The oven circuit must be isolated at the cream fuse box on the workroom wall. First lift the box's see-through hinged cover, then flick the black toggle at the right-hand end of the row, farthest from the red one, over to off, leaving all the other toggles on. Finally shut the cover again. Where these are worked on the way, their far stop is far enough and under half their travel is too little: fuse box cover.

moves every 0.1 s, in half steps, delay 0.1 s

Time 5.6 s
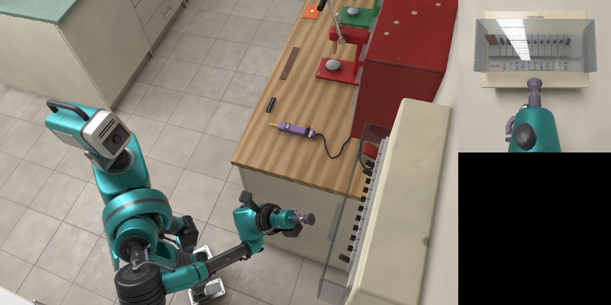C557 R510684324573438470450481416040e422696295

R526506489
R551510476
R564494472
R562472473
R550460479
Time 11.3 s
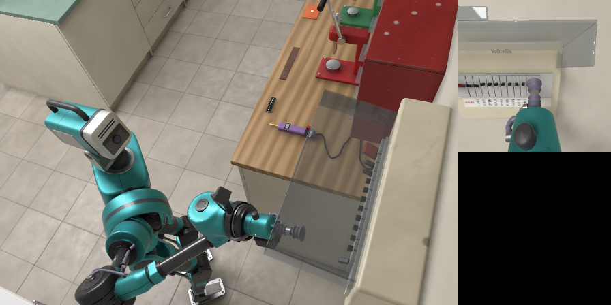C557 R502646304588469463456478413040e404693293

R458422533504500512500e505472527
R481416521505500511500e525466536
R507422510505500509500e544468543
R534446496e557484532
R545474484e552496518
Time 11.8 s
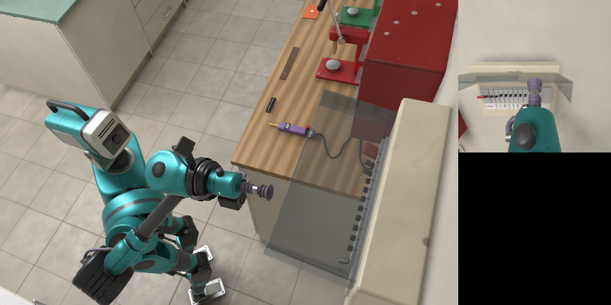C557 R495624311590479463458477412040e411684303

R534506483e528508497
R515532490500500500500e510520479
R496544497
R488550504501500502500
R488556506502500504500
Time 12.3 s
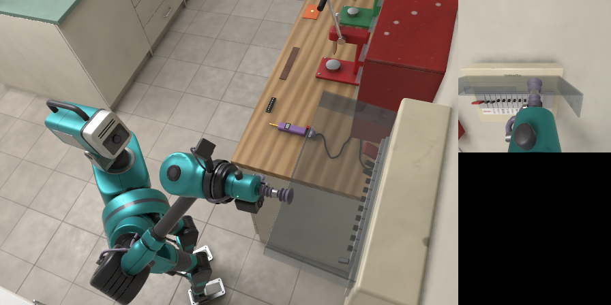C557 R500629309591480463458477412040e414690298

R489564505502500504500
R496568502503500505500
R502570499503500505500
R509570495503500505500
R516568492503500505500
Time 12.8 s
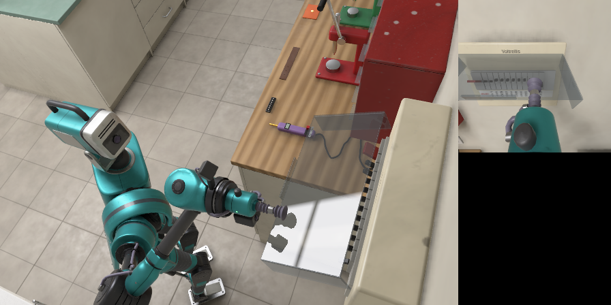C557 R498647310591484462460477411040e414701289

R526562489
R532556488500500504500
R536550486501500506500e524532490
R535544485
R535536485502502504500
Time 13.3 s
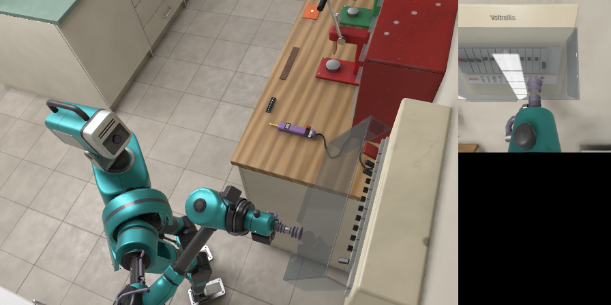C557 R506663307592488462461477411040e420711285

R533526485
R527518491501500502500
R522514491
R518510491501500502500
R513508495
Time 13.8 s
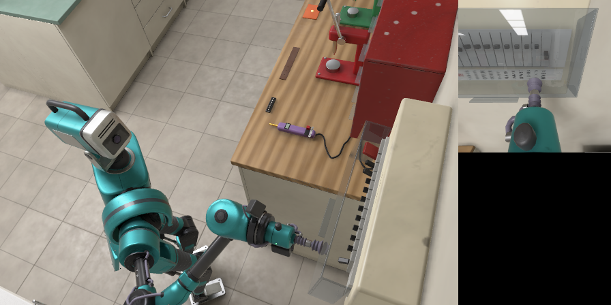C557 R514669303592490462460477411040e422712285

R508504498
R505502497
R505502497
R504502498501500502500
R504500498
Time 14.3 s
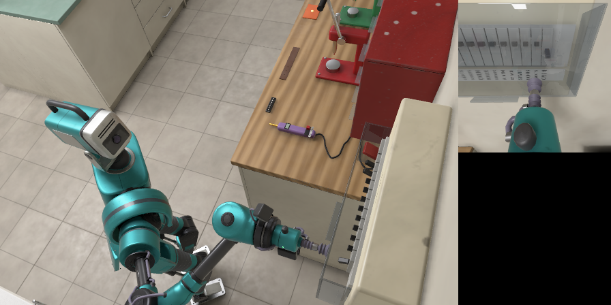C557 R515670303592491462460477411040e423712285

hold
R504500498
hold
R504500498
hold
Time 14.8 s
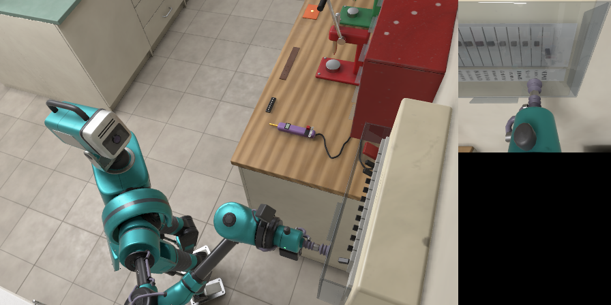C557 R516670302592492462461477411040e423711286

hold
hold
R480504510498500496500
R455508518495500491500
R434514525494500483500
R423518530492500479500e533608481
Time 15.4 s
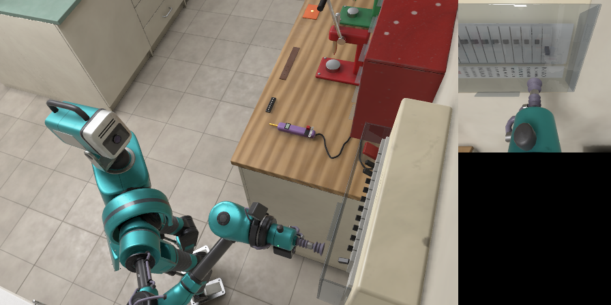C557 R510671305591486462460477412040e423720282

R429520532491500478500
R439520531491500478500e594640535
R447520525492500479500
R458518515495502485500
R472512507496502488500
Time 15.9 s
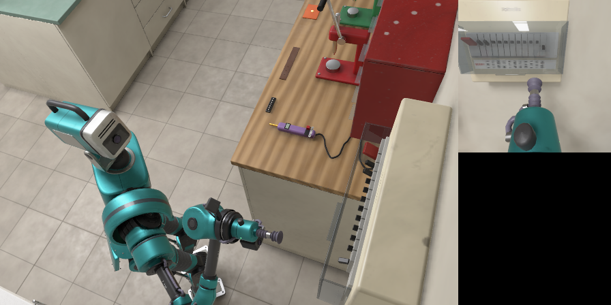C557 R494676312588467465457478413040e439748288

R487504502
R498502501
hold
hold
hold
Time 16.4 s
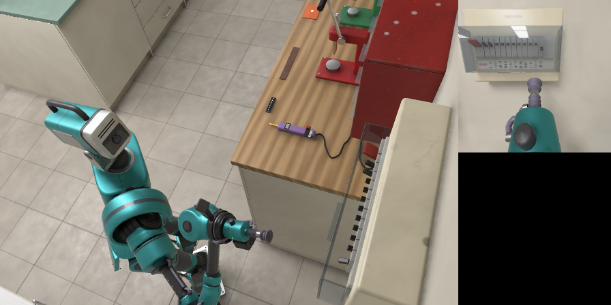C557 R490677313586462465455478413040e441753290

hold
hold
hold
hold
hold
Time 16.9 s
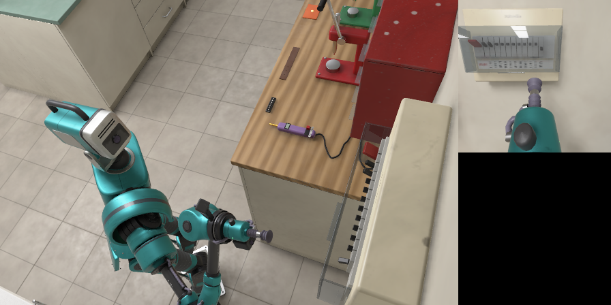C557 R490677313586462465455479413040e441753290

done
